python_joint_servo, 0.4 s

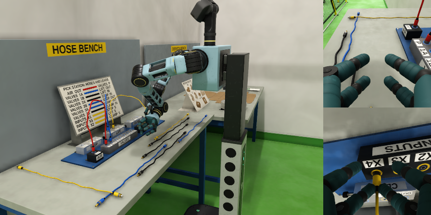R joints 90 15 -126 99 57 -59 21, 471 -58 78, 38 -6 -92, 17 99 0, 40, tips 19 -29 131, 19 28 131, -19 9 131, -19 -10 131. L joints 79 11 -135 98 75 -113 -84, 334 260 103, 4 92 -39, 100 -4 0, 20, tips 19 18 131, 19 -18 131, -19 -18 131, -19 18 131. Torso joints 838. Base. Camera -333 1390 574, 43 -87 -25, -90 -44 -2
right.servo_j([1.579, 0.263, -2.208, 1.729, 1.001, -1.032, 0.358])
right.gripper.move(0.040)
right.move_thumb(0.019, -0.029, 0.131)
right.move_index(0.019, 0.028, 0.131)
right.move_middle(-0.019, 0.009, 0.131)
right.move_ring(-0.019, -0.010, 0.131)
left.servo_j([1.387, 0.198, -2.358, 1.703, 1.311, -1.972, -1.474])
left.gripper.move(0.020)
left.move_thumb(0.019, 0.018, 0.131)
left.move_index(0.019, -0.018, 0.131)
left.move_middle(-0.019, -0.018, 0.131)
left.move_ring(-0.019, 0.018, 0.131)
torso.move(0.838)
base.move(0.000, 0.000, 0.000)

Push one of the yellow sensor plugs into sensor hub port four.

right.servo_j([1.591, 0.278, -2.199, 1.745, 1.028, -1.036, 0.338])
right.move_index(0.019, 0.027, 0.131)
right.move_middle(-0.019, -0.006, 0.125)
right.move_ring(-0.019, 0.004, 0.126)
left.servo_j([1.390, 0.200, -2.357, 1.709, 1.312, -1.975, -1.470])
left.move_index(0.019, -0.018, 0.132)
left.move_ring(-0.019, 0.019, 0.131)
